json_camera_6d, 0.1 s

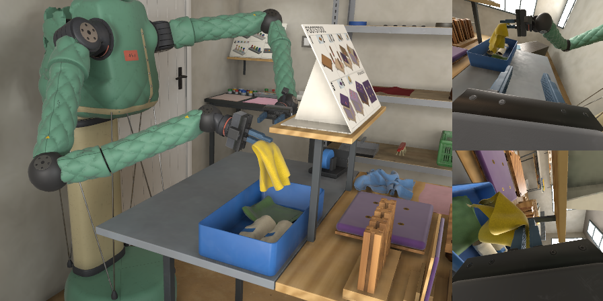R 122 -24 1297, 85 37 -37, 22 -90 -38, 9. L 161 -114 1673, -47 39 -79, -88 -15 45, 60. Base. Camera 1385, 2 -96 -28
{"right": {"position": [0.122, -0.024, 1.297], "rotation": [0.475, -0.239, 0.847, 0.224, -0.898, -0.379], "gripper": 0.009}, "left": {"position": [0.161, -0.114, 1.673], "rotation": [-0.054, -0.909, -0.413, -0.881, -0.151, 0.448], "gripper": 0.060}, "base": [0.000, 0.000, 0.000]}

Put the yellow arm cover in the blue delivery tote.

{"right": {"position": [0.155, 0.006, 1.287], "rotation": [0.475, -0.236, 0.848, 0.217, -0.902, -0.372], "gripper": 0.006}, "left": {"position": [0.161, -0.114, 1.673], "rotation": [-0.053, -0.909, -0.413, -0.881, -0.151, 0.448], "gripper": 0.060}, "base": [0.000, 0.000, 0.000]}
